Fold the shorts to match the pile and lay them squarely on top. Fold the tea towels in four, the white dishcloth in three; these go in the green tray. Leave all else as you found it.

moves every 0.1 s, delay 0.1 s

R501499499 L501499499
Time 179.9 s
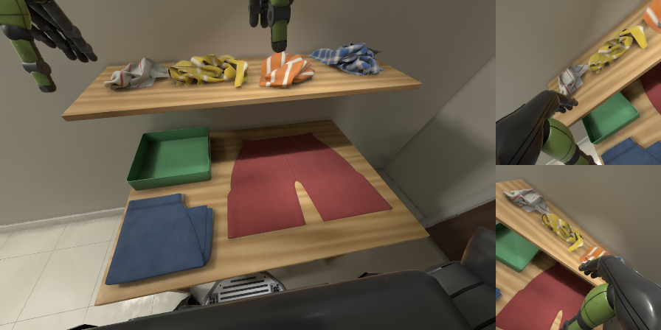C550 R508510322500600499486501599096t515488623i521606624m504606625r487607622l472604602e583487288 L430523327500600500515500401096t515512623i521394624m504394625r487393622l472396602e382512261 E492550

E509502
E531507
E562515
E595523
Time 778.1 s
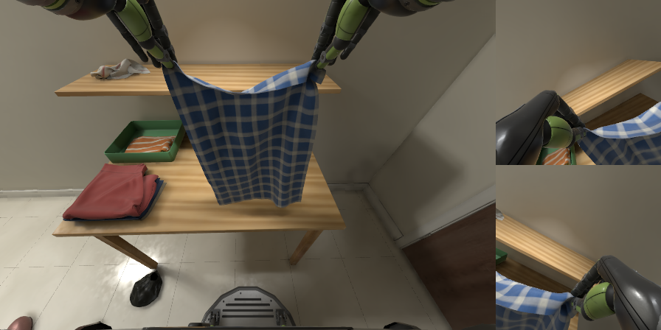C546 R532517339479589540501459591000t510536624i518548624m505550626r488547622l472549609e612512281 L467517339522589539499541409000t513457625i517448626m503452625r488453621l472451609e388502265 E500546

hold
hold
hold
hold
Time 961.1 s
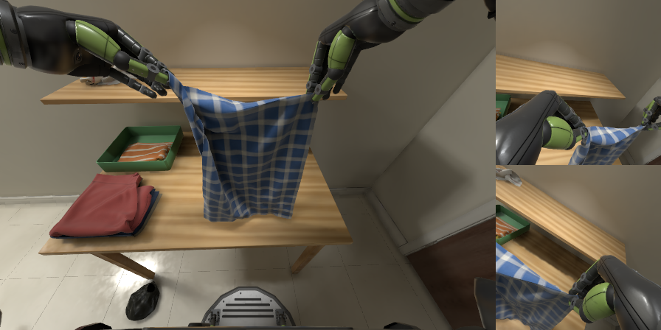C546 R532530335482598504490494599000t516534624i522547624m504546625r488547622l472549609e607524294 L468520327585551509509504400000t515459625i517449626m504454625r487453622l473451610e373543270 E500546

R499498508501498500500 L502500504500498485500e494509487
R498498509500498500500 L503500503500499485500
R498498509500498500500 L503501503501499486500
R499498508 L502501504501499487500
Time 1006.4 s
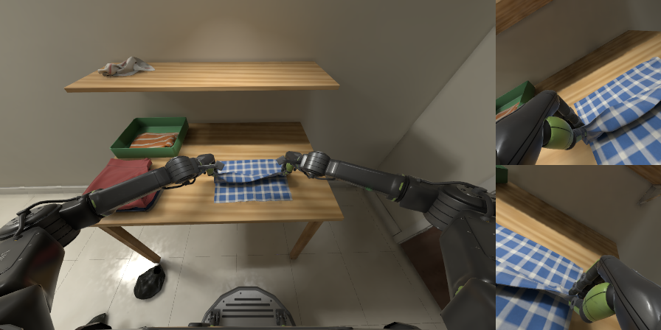C546 R542632374483598513501487599000t515534624i522547625m504546625r488547622l472549609e608573295 L468625366518597517500517401000t516458624i517448626m504455625r487453622l473451610e394584290 E500546

R500505493499500500500 L501507491499499501500
R501505493 L500509490
R501505492499500500500 L501509489500499501500
R501506491 L501509489500498501500
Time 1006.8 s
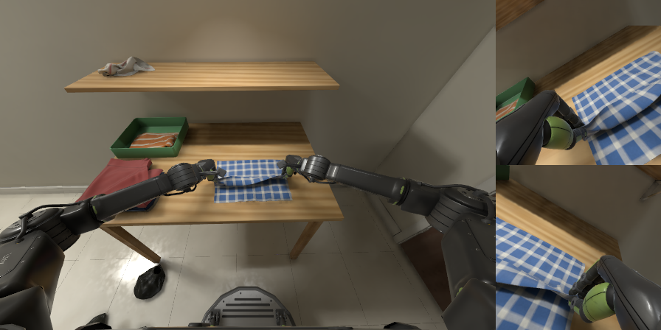C546 R542634371483598512501488599000t515535624i522547625m504546625r488547622l472549609e609574294 L468629362517597516501516401000t516458624i517448626m504455625r487453622l473451610e394586288 E500546

R501506491499500500500 L501509488499498501500
R501505492498500500500 L501510489499499502500
R500505492 L501510489499499502500
R500505492498500500500 L501509489499499502500
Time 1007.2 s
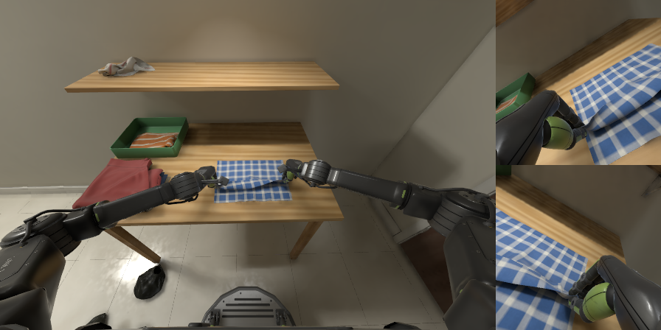C546 R542637367483598510501490600000t515535624i522547625m504546625r488547622l472549609e610575292 L468634357514598515503515401000t516458624i517448626m504455625r487453622l473451610e395588287 E500546

R500505492 L501509489499499502500e501501500
R500504493499500499500 L502508490500499501500e500494504
R500504493498500499500 L502507491500499501500e499482512
R500504493 L501507491499498502500e499471519
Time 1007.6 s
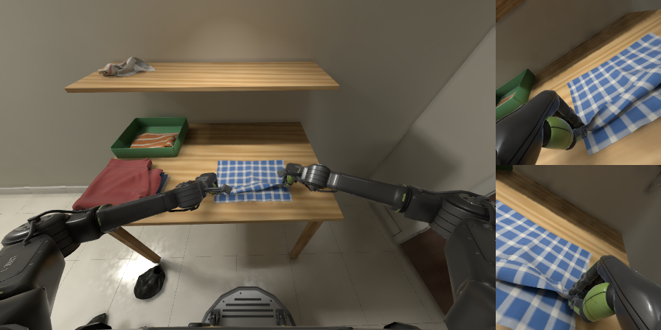C546 R543640364484598507501493600000t515535624i522547625m504546625r488547622l472549609e610576292 L469638353512598515504515401000t516458624i517448626m504455625r487453622l473451610e394585289 E500546

R501504494499500499500 L500507492e501468520
R501503494499500499500 L499506493499499501500e504471518
L498503495499499501500e503482511
hold
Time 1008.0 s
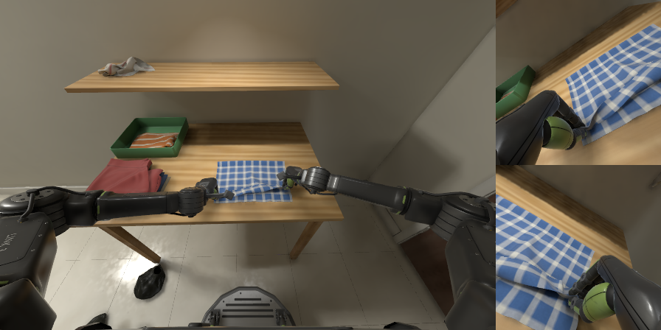C546 R543642362485599506501495600000t515535624i522547625m504546625r488547622l472549609e610576291 L468641350510598514506514401000t516458624i517448626m504455625r487453622l473451610e395574296 E500546

hold
hold
R499495505 L500494506501501499500
R499491511502500501500 L500488512
R499488513503500501500 L499486515501502498500
